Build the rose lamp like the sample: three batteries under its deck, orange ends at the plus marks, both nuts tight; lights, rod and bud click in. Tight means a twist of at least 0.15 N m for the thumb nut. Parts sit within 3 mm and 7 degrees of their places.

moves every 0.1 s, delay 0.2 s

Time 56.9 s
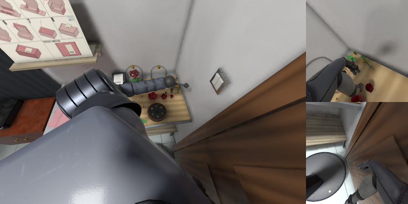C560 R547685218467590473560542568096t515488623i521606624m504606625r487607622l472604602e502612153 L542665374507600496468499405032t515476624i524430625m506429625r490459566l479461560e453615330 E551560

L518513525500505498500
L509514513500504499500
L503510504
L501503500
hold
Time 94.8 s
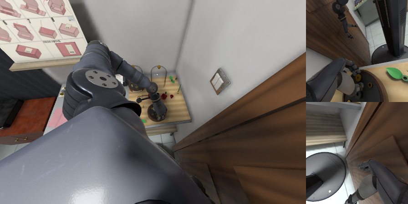C560 R547685218467590473560542568096t515488623i521606624m504606625r487607622l472604602e502612153 L511672319499600501439499579028t515475625i524432625m506432625r490460566l479461559e441574355 E551560

L500500499500477499500
L500500498500478499500e484506490
L500499499500478500500
L499500500500477500500
L501500501500476500500
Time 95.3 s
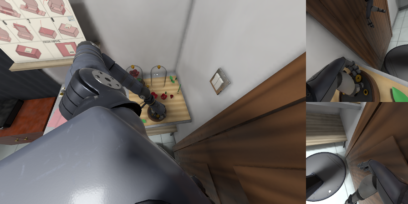C560 R547685218467590473560542568096t515488623i521606624m504606625r487607622l472604602e502612153 L510672319500600500409500542028t515475625i524432625m506432625r490460566l478461560e433572351 E551560

L501500500500475500500
L501500501501474500500
L501500500501466500500
L500500500501455499500
L500500500501448499500
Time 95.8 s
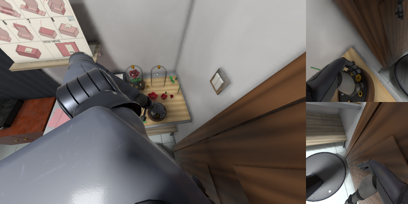C560 R547685218467590473560542568096t515488623i521606624m504606625r487607622l472604602e502612153 L511672319499600500400499496028t515475625i524432625m506432625r490460566l478461560e424579343 E551560

L500501500501446499500
L500501499501461500500
L500501499500483501500
hold
L500501500500500500500t500497500i500501500m500502500
